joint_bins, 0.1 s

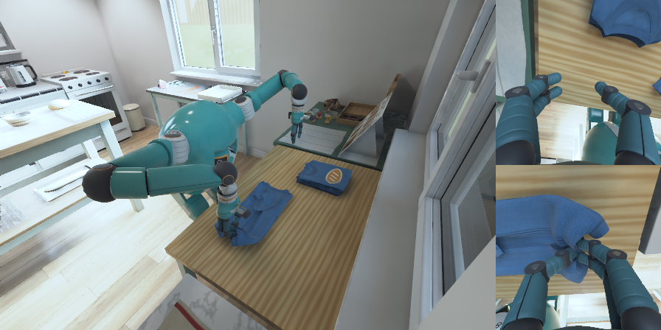R joints 121 100 -89 130 -80 81 -34, 404 -305 73, 1 -1 -100, -2 -100 1, 0, tips 0 -9 144, 12 4 146, -12 3 145. L joints 124 107 -78 135 -69 90 -26, 361 306 137, 0 0 -100, 15 -99 0, 50, tips 0 34 145, 12 -33 147, -12 -33 147. Torso joints 347. Base. Camera 760 -693 687, -48 68 -56, 83 55 -5

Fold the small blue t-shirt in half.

131 125 131 128 131 133 132 0 128 128 128 128 128 128 128 128 128 128 128 128 128 128 128 128 101 128 128 128 128 128 128 128 128 128 128 128 128 128
